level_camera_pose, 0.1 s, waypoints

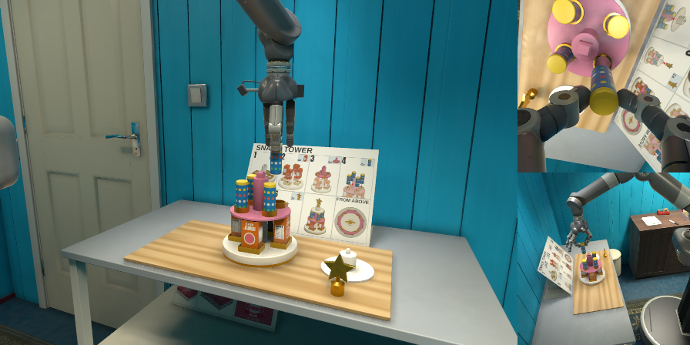R 48 97 864, 0 100 3, 14 -3 99, 24, tips 0 -25 175, 30 94 176, 0 23 178, -30 95 176. Camera 393, 0 19 98, 100 -1 0
R512524466500600503514497599024t500500500i500500500m500500500r500500500

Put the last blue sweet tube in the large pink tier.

R514539466500600504514496599009t500510497m500485495
